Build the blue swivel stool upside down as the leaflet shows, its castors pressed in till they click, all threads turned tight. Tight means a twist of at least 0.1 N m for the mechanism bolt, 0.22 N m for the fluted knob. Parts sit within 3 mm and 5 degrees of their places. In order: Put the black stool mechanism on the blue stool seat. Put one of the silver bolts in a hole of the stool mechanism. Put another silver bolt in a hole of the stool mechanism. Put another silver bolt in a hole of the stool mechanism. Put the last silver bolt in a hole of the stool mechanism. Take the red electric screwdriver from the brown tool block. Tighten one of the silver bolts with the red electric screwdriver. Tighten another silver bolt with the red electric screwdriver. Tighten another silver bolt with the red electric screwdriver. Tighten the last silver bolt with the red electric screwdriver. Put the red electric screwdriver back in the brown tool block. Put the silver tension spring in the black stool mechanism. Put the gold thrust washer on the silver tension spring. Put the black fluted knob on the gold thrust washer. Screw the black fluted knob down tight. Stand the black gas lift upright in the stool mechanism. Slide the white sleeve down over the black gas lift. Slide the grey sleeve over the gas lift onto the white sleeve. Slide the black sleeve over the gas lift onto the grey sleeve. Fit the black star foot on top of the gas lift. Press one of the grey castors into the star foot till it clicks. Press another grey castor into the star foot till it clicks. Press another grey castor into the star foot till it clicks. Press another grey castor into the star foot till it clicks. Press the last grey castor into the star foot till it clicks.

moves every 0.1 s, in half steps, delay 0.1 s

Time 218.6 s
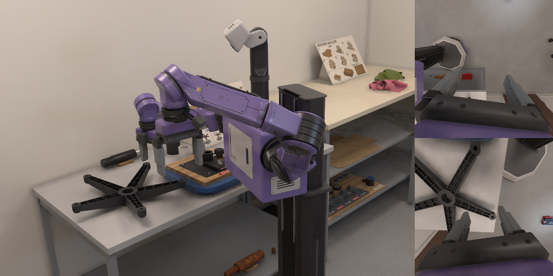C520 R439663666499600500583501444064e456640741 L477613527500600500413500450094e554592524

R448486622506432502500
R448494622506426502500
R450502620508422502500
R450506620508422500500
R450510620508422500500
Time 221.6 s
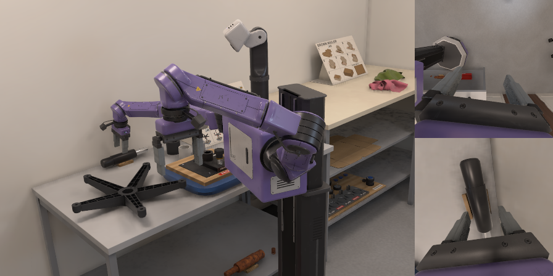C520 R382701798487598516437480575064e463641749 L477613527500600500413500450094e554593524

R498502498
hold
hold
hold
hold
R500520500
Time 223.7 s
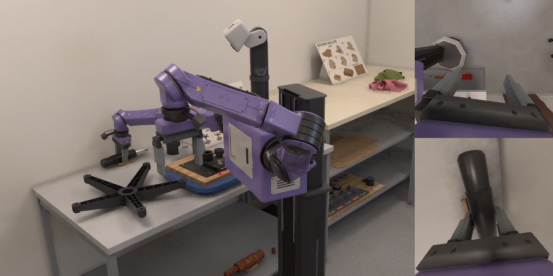C520 R382712798486598516436479574049e460646745 L477613527500600500413500450094e554593524

hold
hold
hold
R500500500
hold
hold
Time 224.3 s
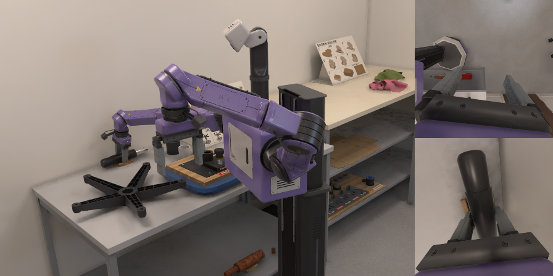C520 R382712798486598516436479574049e460646745 L477613527500600500413500450094e554593524

hold
hold
R500480500
R502456498
R504422486500498498500
R511396466496496496500
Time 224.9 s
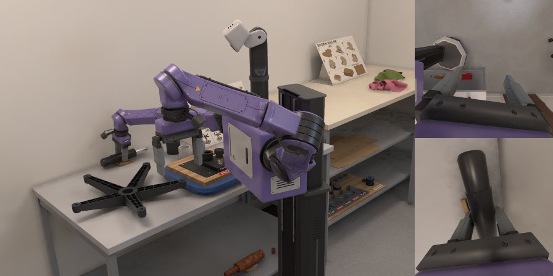C520 R382712798486598516436479574049e461645746 L477613527500600500413500450094e554593524

R518384437492490492500
R523390413486484488500
R528406391479476481500
R530418379473470477500
R534428371467466475500
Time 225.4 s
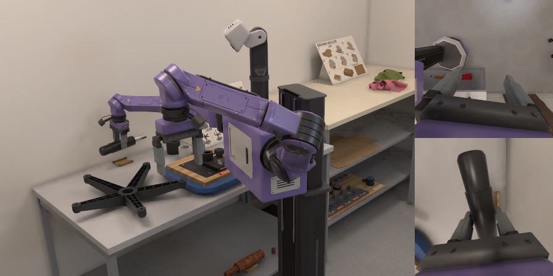C520 R385692788491599511431486571049e470637755 L477613527500600500413500450094e554592524

R534432365465464477500
R537438363461462477500
R534442367461462479500
R530452387467468483500
R523462411474476487500e494502494
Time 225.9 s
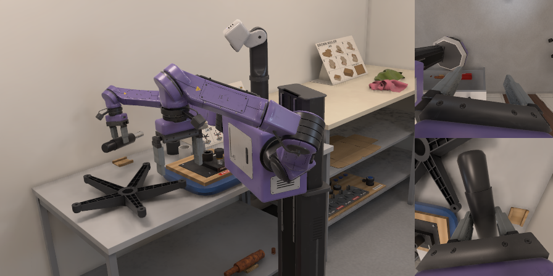C520 R392678761509599487415515551049e469634755 L477613527500600500413500450094e554592524

R514476444484486493500e496506496
R507486472490494496500e496502494
R502492490
hold
hold
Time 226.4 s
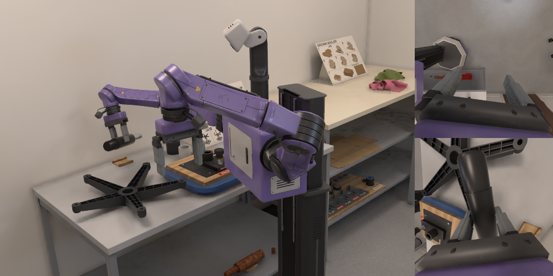C520 R396673747519595474411528536049e468634754 L477613527500600500413500450094e554593524

hold
hold
hold
R502494498
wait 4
B496500499
B488500498
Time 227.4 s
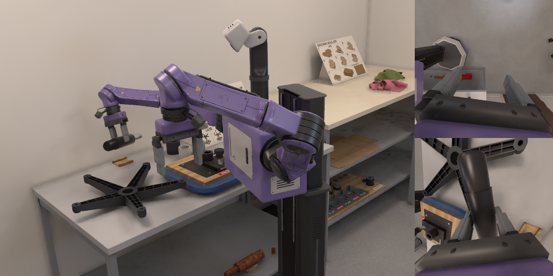C520 R396673746519595474411528536049e468634754 L477613527500600500413500450094e554593524

B478500497
B468500496
B460500495
B452500493
B446500492
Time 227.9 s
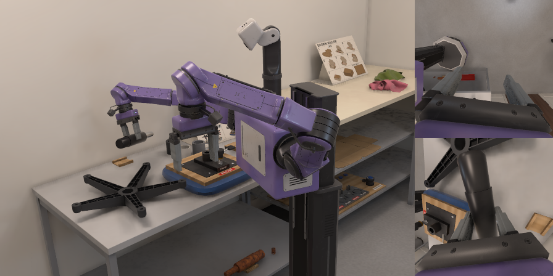C520 R408673752519595474411528537049e481633759 L487613532500600500413500451094e564593528

B440501491
B435501491
B430501491
B428500492
B426501491
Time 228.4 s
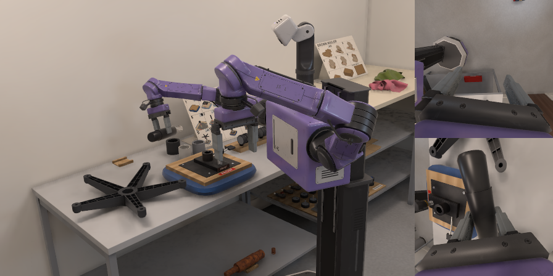C520 R441673767518595473413528540049e514634771 L513613545500600500411500454094e590593538

B426501490
B427501489
B430501491
B433501491
B437500493
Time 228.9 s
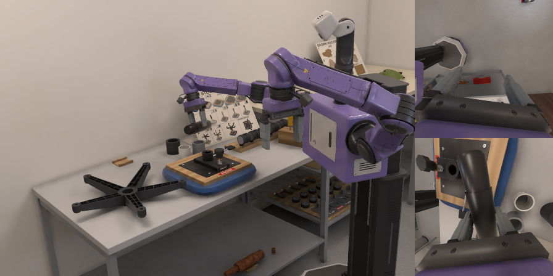C520 R482673783517595472414528543049e555634785 L546613559500600500410500457094e622593549

B442500494
B449500493
B456500492
B465500495
B473500496
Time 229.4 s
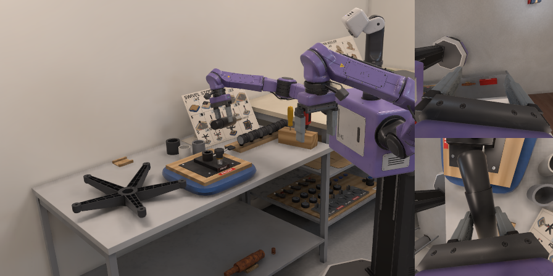C520 R515673795516595472415527545049e585634794 L573613568500600500408500460094e647593556

B482500497
hold
B503500494
B514500483
B525499468
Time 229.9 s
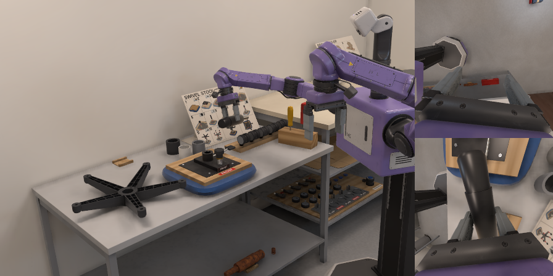C520 R522673798515595472416527546049e594634797 L576613571499600500408499461094e653593558

R500498502 L494502501 B535499454
B545498443
L496500503 B552497434
R500496502 B557496426
B560496423
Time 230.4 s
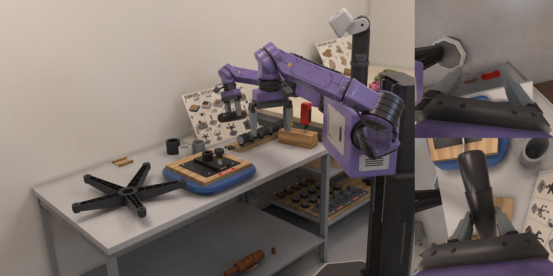C520 R526673820510595469426528562049e596634804 L535613587500600500402500479094e614593559

L501498502 B562496423
B560496425
B556496429
B550497437
B542498447
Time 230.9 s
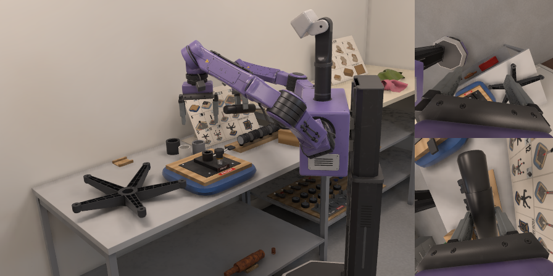C520 R538673849501595468445528579049e602634815 L484613622500600500400500506094e552592575

R502492496 B533498459
R501492494 L505500494 B522499472
L507498492 B511499487
R500492493 L507498490
L507498489
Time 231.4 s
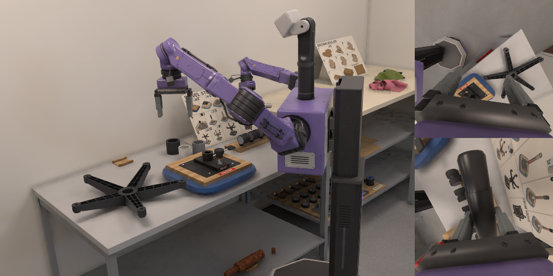C520 R544674860498595468454528584049e606634819 L467613640500600500401500517094e524592588

hold
R500496500
hold
hold
hold
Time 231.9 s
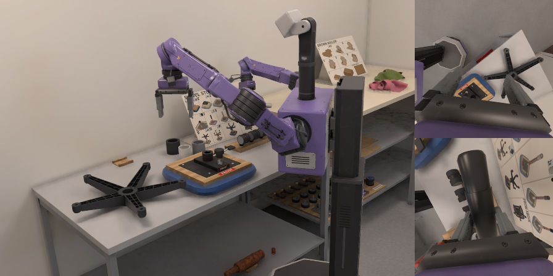C520 R545673860498595468454528584049e605634819 L468613639500600500401500517094e525593587

hold
hold
hold
R493490481 B500500500
R481482456496498501500
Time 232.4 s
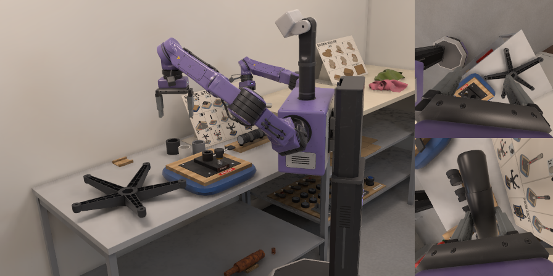C520 R545673860498595468454528585049e606634819 L468613639500600500401500517094e525593587

R466474423490492503500
R452466395482484506500
R444462379471476512500
R441460368464470515500
R440458367457468520500
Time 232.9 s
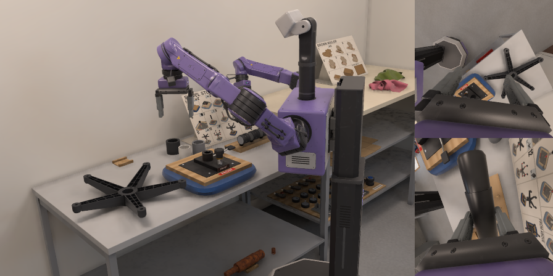C520 R536668842497590457445534576049e607634819 L468613639500600500401500517094e525593587

R440458367454468523500
R440458367453468524500
R442458366454470525500e472520499 Le500500500
R442458366454470528500
R443460367453472531500
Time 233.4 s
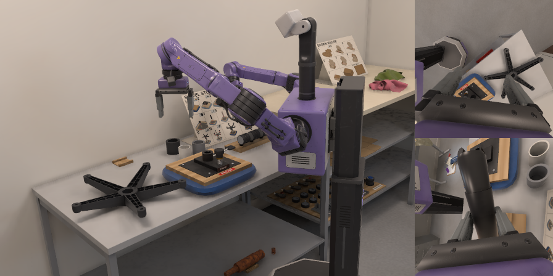C520 R523661814497572430424543548049e602635819 L468613639500600500401500517094e525593587

R441460368453474534500
R441460371454478535500
R441460371454480535500
R441460371454484535500
R440462370454486538500
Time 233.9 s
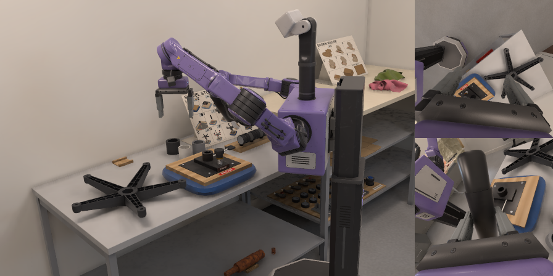C520 R512654789497547412409535522049e595640819 L468613639500600500401500517094e525593587

R441464371454488538500
R441468371455490540500e447550480
R442472373457492539500
R441482374460496533500
R444492382468498527500
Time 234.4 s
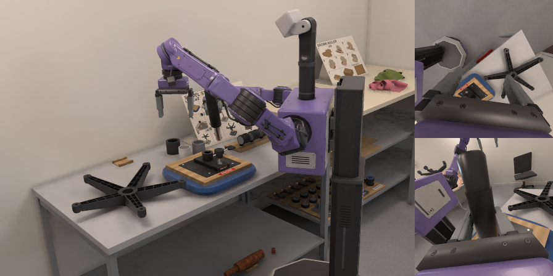C520 R498647759497513401401510504049e584649815 L468613639500600500401500517094e525592587

R454506404478500517500
R467518432487500510500
R483516462
R493510485
hold
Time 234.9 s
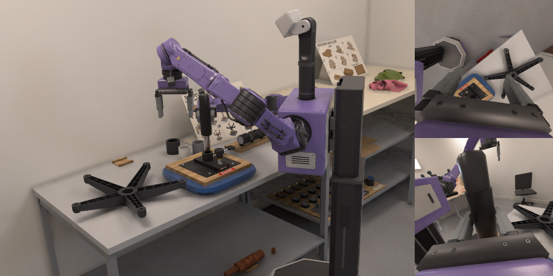C520 R490649742498500400400500502049e575657810 L468613639500600500401500517094e525592587

hold
R502498499498500501500
hold
hold
R500496500
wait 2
R502496499
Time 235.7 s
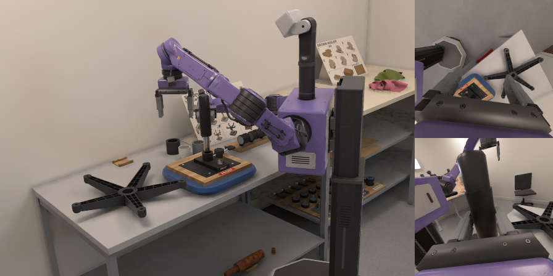C520 R490650742497500400400500503049e574657809 L468613639500600500401500517094e525592587

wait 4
R503496500
hold
hold
hold
R500498500
R500500500497500500500
R502504499
R502508499
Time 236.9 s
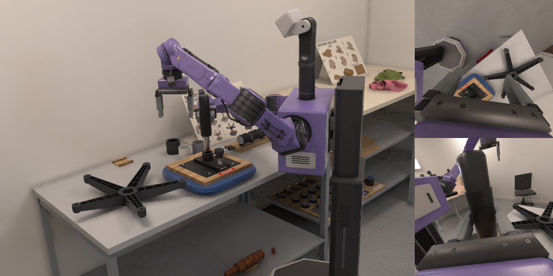C520 R490650742497500400400500503049e574657809 L468613639500600500401500517094e525592587

R502512499498500501500
R502514499
R502514499
R502512499
hold
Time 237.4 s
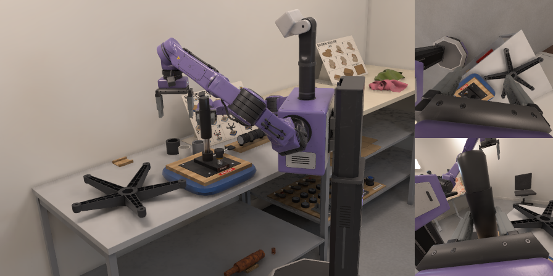C520 R490653742497499400400500503049e575659809 L468613639500600500401500517094e525592587

hold
hold
hold
R502512499
R502526499
R502536499
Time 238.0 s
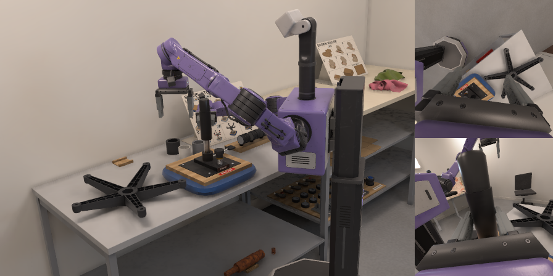C520 R490655742497499400400499503049e575659809 L468613639500600500401500517094e525592587

R502530499
R500518500
hold
hold
hold
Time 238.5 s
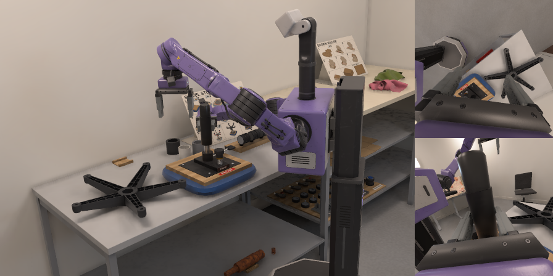C520 R490660742497499400400500503049e575661808 L468613639500600500401500517094e525592587

hold
R500502497500500500517
hold
hold
hold
